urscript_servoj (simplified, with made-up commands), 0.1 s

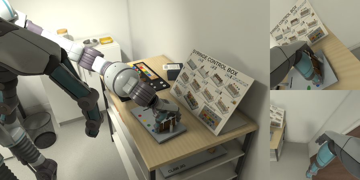R joints 76 68 -35 120 -109 96 -139, 591 -364 534, 0 0 -100, 100 0 0, 119, tips 21 -14 152, 30 130 154, 6 130 155. L joints 57 26 -61 84 13 -91 82, 769 159 49, -2 8 -100, -80 -60 -3, 72, tips 22 5 153, 22 -121 154, 9 -54 91. Torso joints 556. Base. Camera 769 -581 729, -16 82 -54, 99 15 -7
right: servoj([1.3233, 1.1809, -0.6148, 2.0860, -1.9011, 1.6717, -2.4337])
right: rq_move(0)
right: set_thumb([0.021, -0.014, 0.152])
right: set_index([0.030, 0.130, 0.154])
right: set_middle([0.006, 0.130, 0.155])
left: servoj([0.9922, 0.4600, -1.0721, 1.4725, 0.2264, -1.5965, 1.4381])
left: rq_move(101)
left: set_thumb([0.022, 0.005, 0.153])
left: set_index([0.022, -0.121, 0.154])
left: set_middle([0.009, -0.054, 0.091])
set_torso([0.556])
set_base([0.000, 0.000, 0.0000])

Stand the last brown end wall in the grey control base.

left: set_middle([0.009, -0.054, 0.093])
set_base([0.000, 0.000, -0.0001])
